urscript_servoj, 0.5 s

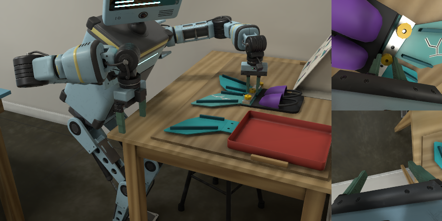R joints 33 108 14 113 113 -97 26, 384 -459 169, 0 0 -100, 0 100 0, 110. L joints 131 35 -98 84 -82 88 154, 588 205 54, 1 -1 -100, -96 -26 -1, 29. Torso joints 347. Base. Camera 963 -1298 703, -43 79 -44, 88 47 -3
servoj([0.5812, 1.8835, 0.2366, 1.9687, 1.9670, -1.6899, 0.4537]) # right
rq_move(0) # right
servoj([2.2916, 0.6066, -1.7149, 1.4664, -1.4262, 1.5325, 2.6854]) # left
rq_move(188) # left
set_torso([0.347])
set_base([0.000, 0.000, 0.0000])

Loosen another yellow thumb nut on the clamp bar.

servoj([0.5841, 1.8817, 0.2356, 1.9693, 1.9664, -1.6918, 0.4539]) # right
servoj([2.2846, 0.6091, -1.7060, 1.4679, -1.4282, 1.5361, 2.0650]) # left
rq_move(154) # left
set_base([0.000, 0.000, -0.0006])
